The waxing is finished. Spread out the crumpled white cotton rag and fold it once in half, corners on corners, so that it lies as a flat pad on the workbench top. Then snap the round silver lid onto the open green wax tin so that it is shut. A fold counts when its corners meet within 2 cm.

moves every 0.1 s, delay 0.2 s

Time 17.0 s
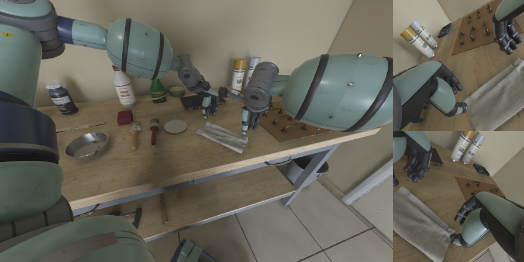C538 R544573348500600500545501589028t515525624i521568625m504568625r488568622e596524271 L511572375500600501430501428027t515474624i521432625m504432625r487432622e424499323

R500473471500494500500e515495487 L455485483506504506500
R500475471500494500500 L454487483505503505500
R500477473499494500500 L457488485505503505500
R499485483 L473492491503502504500
R499495494500499500500 L490497496
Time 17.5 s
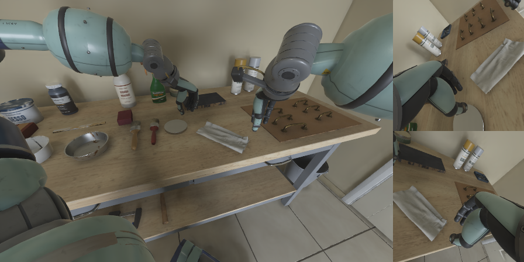C538 R545558333500600500534500594028t515525624i521568625m504568625r488568622e604517263 L488564367491599511425501433027t515474624i521432625m504432625r487432622e401502311

hold
hold
hold
hold
R499498498
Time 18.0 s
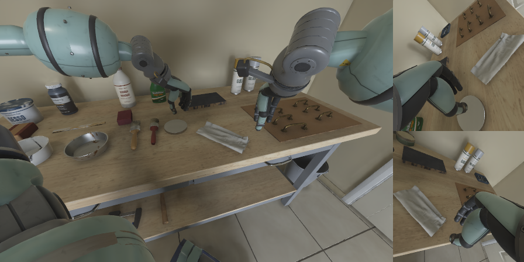C538 R544555330500600500532500595028t515525624i521568625m504568625r488568622e605515260 L484563365489599513425500434027t515474624i521432625m504432625r487432622e395505307

R499498498 L499499499
hold
R498499499
hold
hold
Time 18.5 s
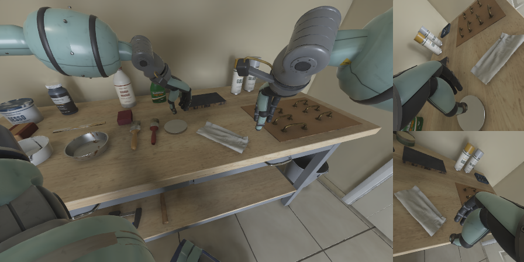C538 R544555330500600500532500595028t515525624i521568625m504568625r488568622e605515260 L484563365489599513425500434027t515474624i521432625m504432625r487432622e395505308

R496517509500504500500 L515510501497498497500
R491535519500507500500 L532521503494496495500e538488526
R490542524500508500500 L538526504493495494500
R491541524500509500500 L538527504494495494500
R494540520500508500500 L534527504495495494500
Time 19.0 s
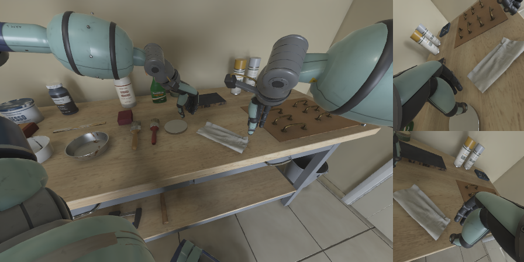C538 R542565336500600500538500592028t515525624i521568625m504568625r488568622e602518265 L493569367493599507427500431027t515474624i521432625m504432625r487432622e402503312

R499538516501506500500 L530527505496496495500
R507529512 L522524508
R512521509 L515520510
R512514505 L509514508500500499500
R506509501500500500500 L504510504
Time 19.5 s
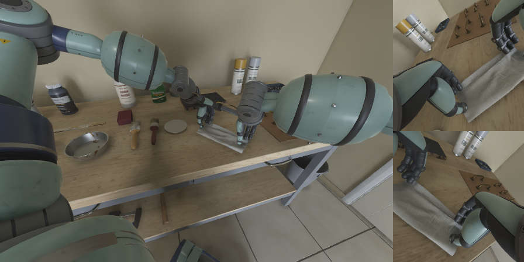C538 R542584346500600500548500588028t515525624i521568625m504568625r488568622e595528272 L509582371500600500432500427027t515474624i521432625m504432625r487432622e420502323

R502504499 L500505501
hold
hold
Rm500501501
Li501500500m500500501
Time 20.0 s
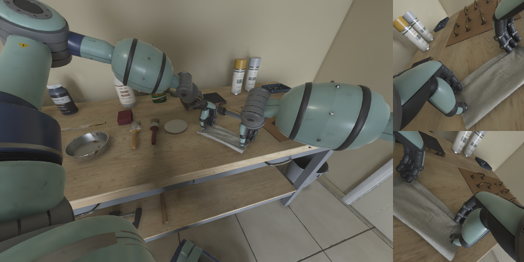C538 R544587348500600500548500588027t515525624i521567625m504567625r488568622e597531272 L511586374500600500432500427027t515474624i521432625m504432625r487432622e424503326

hold
Ri500501501m500502501
Ri500502501 Lm500499500
R500496499 L500495499
R500487499 L500485499
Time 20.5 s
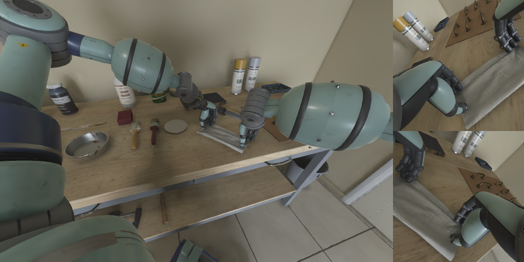C538 R544587348500600500548500588027t515525624i521567625m504567625r488568622e597531272 L511586374500600500432500427027t515474624i522432625m504433625r487432622e424503326

R500476498 L498475499
R499468496i500499499m500500499 L496469497i499500500
R498463491500498500500 L488467495501501501500
R499462483500495500500m500499500 L476470492504503503500
R499464477500493500500 L465476488505504505500
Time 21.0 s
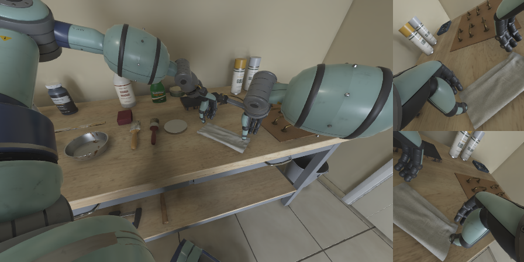C538 R544579347500600500548500588028t515525624i521568626m504569626r488568622e597526271 L510577374500600500432500427027t515474624i521432625m504432625r487432622e421500323

R498469474500493500500 L459481486506504506500
R498472473500493500500 L457485486506504506500
R498473473500492500500 L456486487506505506500
R499479479499494500500 L466489490504504505500
R499490489499497500500 L483494494
